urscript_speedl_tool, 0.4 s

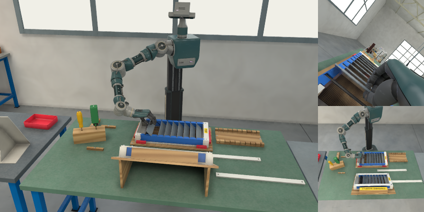R -41 844 1505, 54 84 -1, 84 -54 2, 0, tips 15 31 125, 21 43 118, 5 42 113, -13 68 122, -28 70 109. Base. Camera 926, 0 43 90, 100 0 0

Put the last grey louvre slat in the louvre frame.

speedl(in_tool([-0.002, 0.005, 0.011, 0.01, 0.02, -0.01]), a=5)
rq_move(254)
set_thumb([0.000, 0.000, 0.000])
set_index([0.000, 0.000, 0.000])
set_middle([0.000, 0.000, 0.000])
set_ring([0.000, 0.000, 0.000])
set_little([0.000, 0.000, 0.000])
set_base([0.000, 0.000, 0.000])
